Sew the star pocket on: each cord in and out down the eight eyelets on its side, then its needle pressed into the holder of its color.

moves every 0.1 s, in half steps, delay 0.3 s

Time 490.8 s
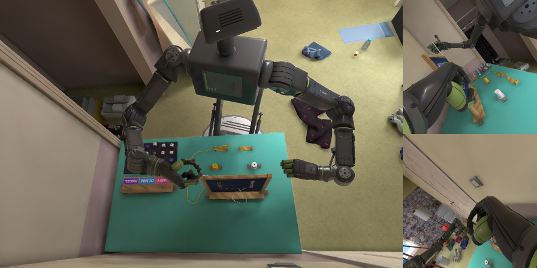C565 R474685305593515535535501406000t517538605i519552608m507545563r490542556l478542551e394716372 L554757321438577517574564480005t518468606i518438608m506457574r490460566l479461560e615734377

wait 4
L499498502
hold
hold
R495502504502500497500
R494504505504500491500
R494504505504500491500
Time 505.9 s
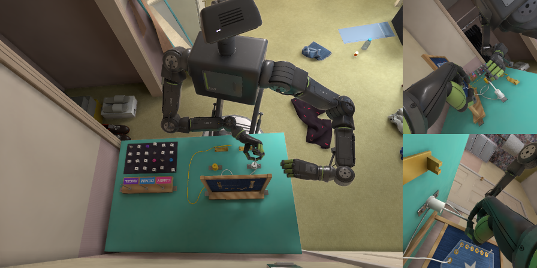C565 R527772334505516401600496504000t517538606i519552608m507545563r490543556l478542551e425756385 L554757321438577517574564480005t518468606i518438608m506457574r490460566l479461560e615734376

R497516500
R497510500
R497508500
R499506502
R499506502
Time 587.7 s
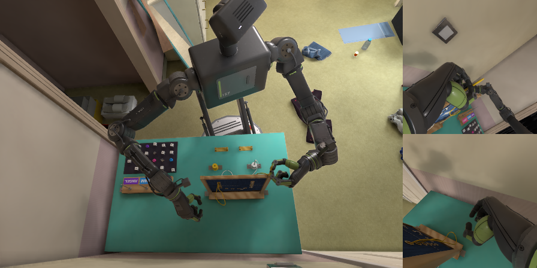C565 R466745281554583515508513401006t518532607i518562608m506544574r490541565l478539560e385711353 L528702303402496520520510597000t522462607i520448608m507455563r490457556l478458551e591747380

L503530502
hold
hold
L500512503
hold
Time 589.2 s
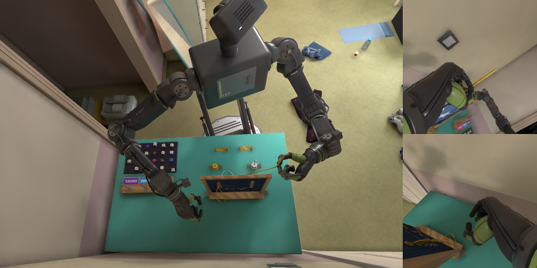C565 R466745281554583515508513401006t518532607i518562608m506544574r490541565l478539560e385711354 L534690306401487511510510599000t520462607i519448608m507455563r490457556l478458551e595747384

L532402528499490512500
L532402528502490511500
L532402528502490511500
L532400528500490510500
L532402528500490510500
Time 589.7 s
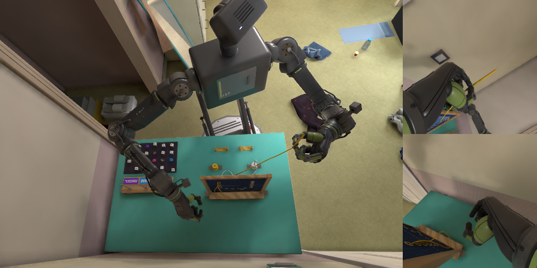C565 R466745281554583515508513401006t518532607i518562608m506544574r490541565l478539560e385711354 L543661312403476498496510599000t520462607i519448608m507455563r490457556l478458551e606735381

L533402529500490510500
L533402529500490510500
L533402529500490510500
L532404530500490510500
L534404532500492510500
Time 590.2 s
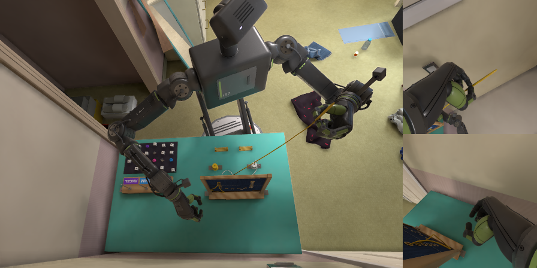C565 R466745281554583515508513401006t518532607i518562608m506544574r490541565l478539560e385711354 L551636318406468490487509599000t520462607i519448608m507455563r490457556l478458551e612723378

L535404530501492508500
L533402529500492507500
L532402530499492509500
L532404530500492510500
L534404532501492508500
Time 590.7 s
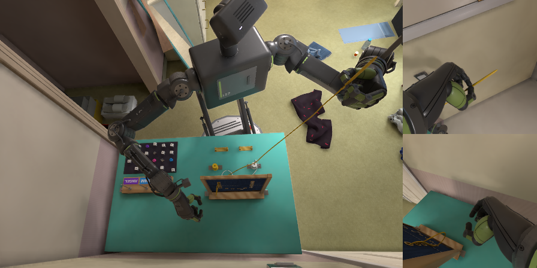C565 R466745281554583515508513401006t518532607i518562608m506544574r490541565l478539560e385711354 L560610324410461482478506597000t519462607i519448608m507455563r490457556l478458551e617704375

L534404532500492507500
L534406532500492507500
L532412528500494507500
L529420525501494506500
L522440521501496506500
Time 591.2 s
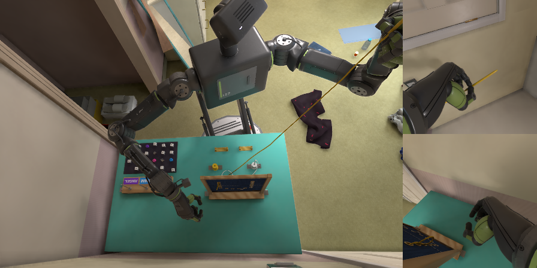C565 R466745281554583515508513401006t518532607i518562608m506544574r490541565l478539560e385711354 L569583331414455476470505595000t519462607i519448608m507455563r490457556l478458551e617683375

L513458517
L509478509499498502500
L504492505
hold
Lt498492495
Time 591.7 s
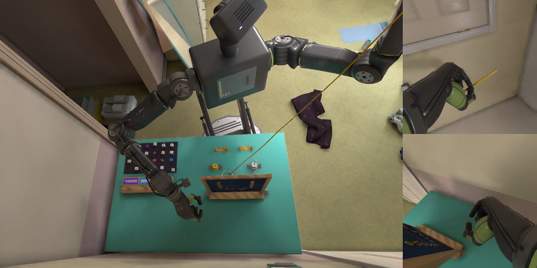C565 R466745281554583515508513401006t518532607i518562608m506544574r490541565l478539560e385711354 L575567336417451472467503594000t519462607i519448608m507455563r490457556l478458551e614667377

hold
hold
hold
L501498506
hold
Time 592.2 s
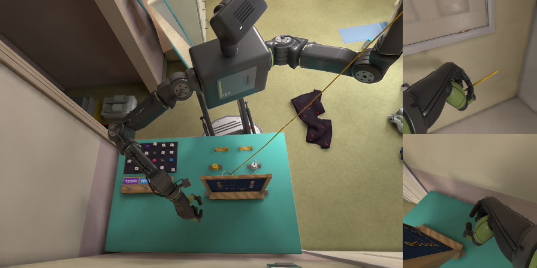C565 R466745281554583515508513401006t518532607i518562608m506544574r490541565l478539560e385711354 L575566336417451472466503594000t519462607i519448608m507455563r490457556l478458551e614667377

hold
hold
hold
hold
R506496502510506497500 L492516501502506497500
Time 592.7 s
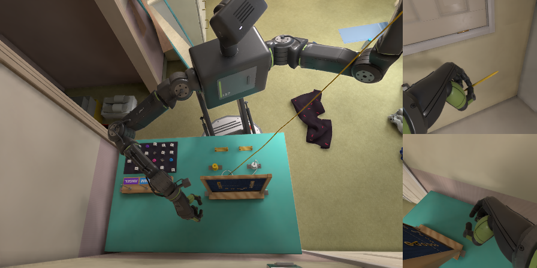C565 R466745281554583515508513401006t518532607i518562608m506544574r490541565l478539560e385711354 L575566336417451472466503594000t519462607i519448608m507455563r490457556l478458551e614667377

R512496501521512495500 L483536500506512495500
R516494502527516493500 L473558496509518491500
R518494503530518492500 L463574493511524488500
R518494503533518492500 L457584494514528488500
R517492504533518492500 L455588495514530488500e504552491
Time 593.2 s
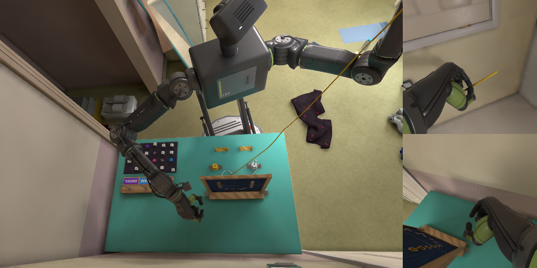C565 R467744281557580520503523403006t518532607i518562608m506544574r490541565l478539560e387713352 L572572336415454475472501596000t519462607i519448608m507455563r490457556l478458551e615669376

R515494506533518492500 L453588494514528488500e503554492
R517494507531518490500 L453590494515526489500e497554488
R519492508530518492500 L452590495515526489500e490558483
R516494509532518493500 L452590495517524490500
R517494510533518492500 L452590495519522491500
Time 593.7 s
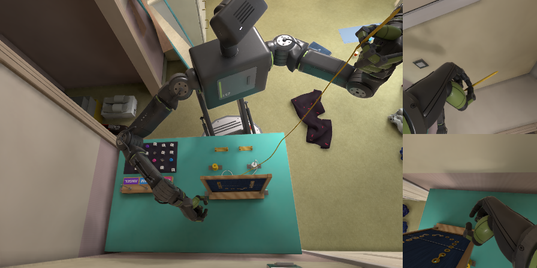C565 R472743282568566532490552415006t518532607i518562608m506544574r490541565l478539560e393717345 L560596334406466493496490599000t519462607i519448608m507455563r490457556l478458551e616684374

R516494512531518490500 L450592494519522491500
R517494514530518492500 L452590495517520493500
R517494514532518493500 L452590495519518494500
R518494516533518492500 L452590495521516495500
R517494517531518490500 L452592495520516497500
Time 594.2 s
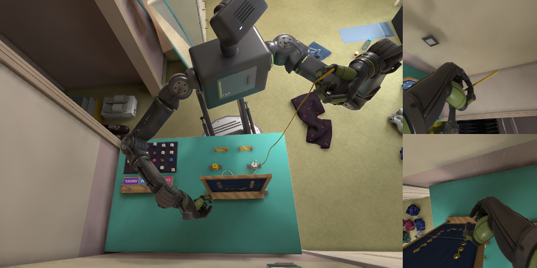C565 R477741284578550537482575437006t518532607i518562608m506544574r490541565l478539560e397718341 L546622332404473509516472595000t519462607i519448608m507455563r490457556l478458551e614699371

R516496519531518490500 L451592497521514498500
R516496519530516492500 L450592498522512496500
R514494518526514494500 L450590498522510496500
R511494515521512495500 L452592498523510499500
R506496509512506497500 L452592498523508499500
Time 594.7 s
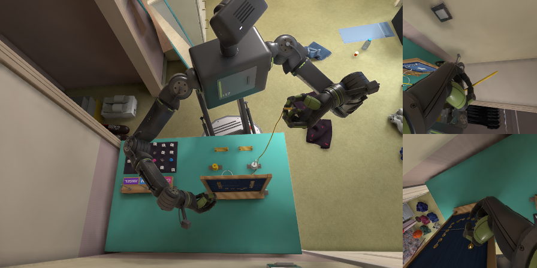C565 R482739288588532535480592466006t518532607i518562608m506544574r490541565l478539560e400720340 L532648331405473517528454584000t519462607i519448608m507455563r490457556l478458551e610715371

L451592500524506500500
L450592501524506500500
L451592500526504501500
L450592501526502501500
L450592501526500501500
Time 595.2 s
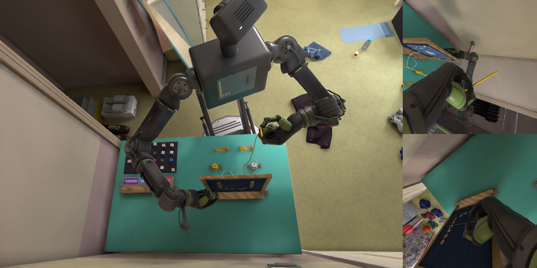C565 R484739290591525533481596480006t518532607i518562608m506544574r490541565l478539560e400721340 L517676331407469518535435567000t519462607i519448608m507455563r490457556l478458551e604733377

L450592501529498501500
L449592503529498501500
L450592504528496503500
L450592504530494502500
L450592504530492502500
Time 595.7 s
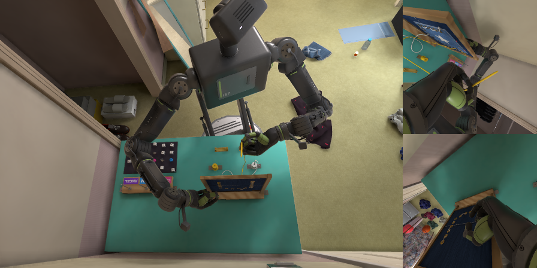C565 R484739290591525533481596480006t518532607i518562608m506544574r490541565l478539560e400721340 L504699330407464511537422550000t519462607i519448608m507455563r490457556l478458551e599743382

L450590504530492502500
L449590506532490503500
L449590506532488503500t500489494i502511493
L454586506530488502500
L458576507528488503500
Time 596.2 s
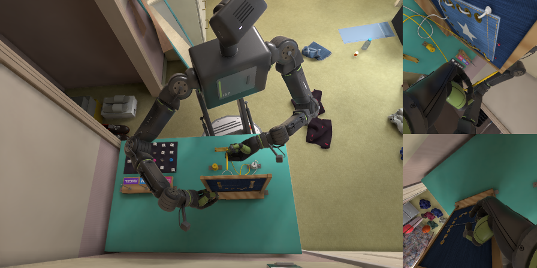C565 R484739290591525533481596480006t518532607i518562608m506544574r490541565l478539560e400721340 L490724330409460494537411528000t519462607i519448608m507455563r490457556l478458551e590754390

L469556505520490502500
L478536504514494500500
L490518503
L498504503503500500500
hold
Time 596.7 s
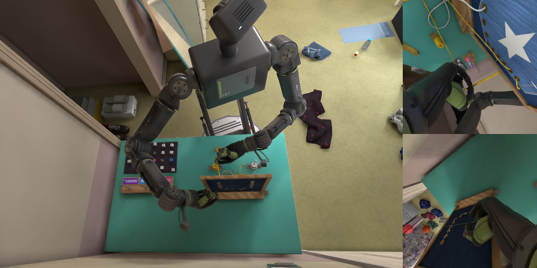C565 R484738290591525533481596480006t518532607i518562608m506544574r490541565l478539560e401721340 L478745330411462475537408509000t519462607i520448609m507455563r490457556l478458551e578763399

hold
hold
hold
hold
hold
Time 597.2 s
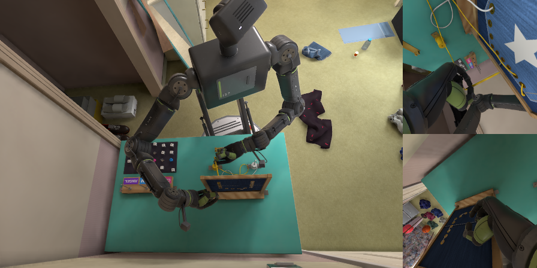C565 R484738290591525533481596480006t518532607i518562608m506544574r490541565l478539560e401721340 L478746331411462474537407508000t519462607i520448609m507455563r490457556l478458551e578763399

hold
L503498500
hold
hold
hold
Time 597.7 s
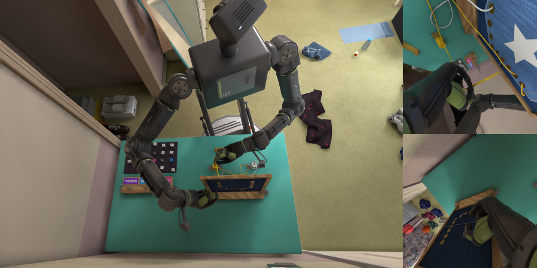C565 R484739290591525533481596480006t518532607i518562608m506544574r490541565l478539560e401721340 L478746330411462474537407508000t519462607i520448609m507455563r490457556l478458551e578763399

hold
hold
hold
hold
hold
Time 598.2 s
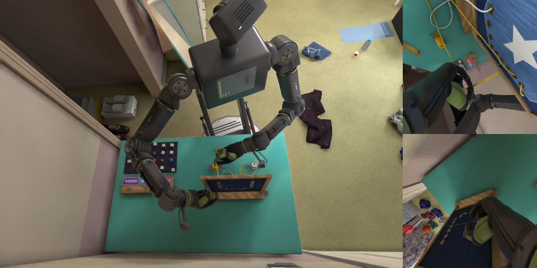C565 R484739290591525533481596480006t518532607i518562608m506544574r490541565l478539560e401721340 L478746330411462474537407508000t519462607i520448609m507455563r490457556l478458551e578763399

hold
hold
hold
hold
L504496491500504500500
